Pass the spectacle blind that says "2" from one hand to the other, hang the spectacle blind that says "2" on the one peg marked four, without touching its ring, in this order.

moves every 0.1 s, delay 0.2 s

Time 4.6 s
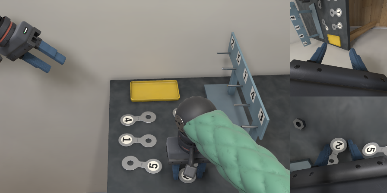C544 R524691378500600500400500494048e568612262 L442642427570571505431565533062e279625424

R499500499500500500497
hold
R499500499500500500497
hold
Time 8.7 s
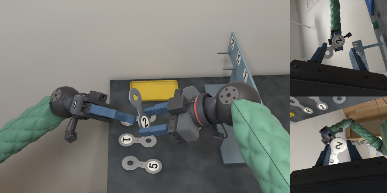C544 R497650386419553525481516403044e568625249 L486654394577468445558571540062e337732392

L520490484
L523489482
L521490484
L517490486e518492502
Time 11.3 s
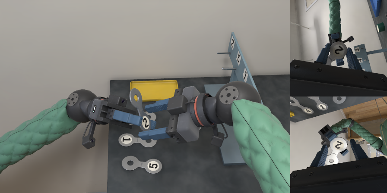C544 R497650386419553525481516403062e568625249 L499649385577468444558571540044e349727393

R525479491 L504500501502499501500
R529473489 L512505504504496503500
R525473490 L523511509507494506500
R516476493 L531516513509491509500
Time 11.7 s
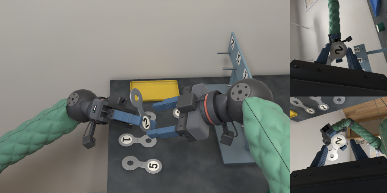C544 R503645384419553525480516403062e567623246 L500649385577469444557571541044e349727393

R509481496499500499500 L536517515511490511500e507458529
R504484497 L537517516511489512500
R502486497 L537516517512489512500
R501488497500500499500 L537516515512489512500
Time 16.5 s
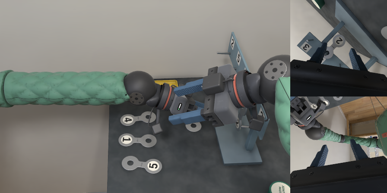C544 R512631381420554525481515403062e566622243 L543667408594530486496553585062e365660419

R499498499 L486495500
hold
hold
hold
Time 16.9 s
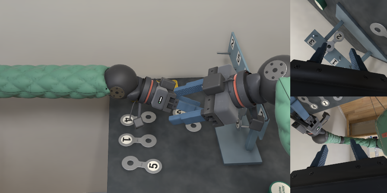C544 R512631381420554525481515403062e566622243 L533663409594530485496553585062e356658423

hold
L498498499
L498498500
hold
hold
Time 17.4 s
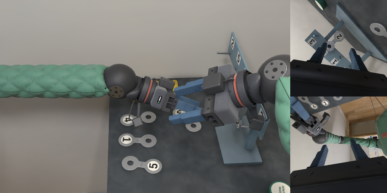C544 R512631381420554525481515403062e566622243 L533663409594530485496553585062e355658423

hold
hold
hold
hold
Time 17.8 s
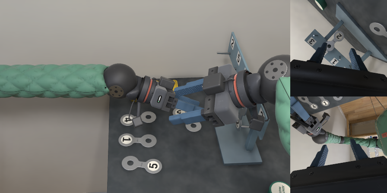C544 R512631381420554525481515403062e566622243 L533663409594530485496553585062e355658423

hold
hold
hold
hold
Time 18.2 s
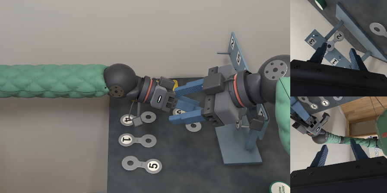C544 R512631381420554525481515403062e566622243 L533663409594530485496553585062e355658423

done
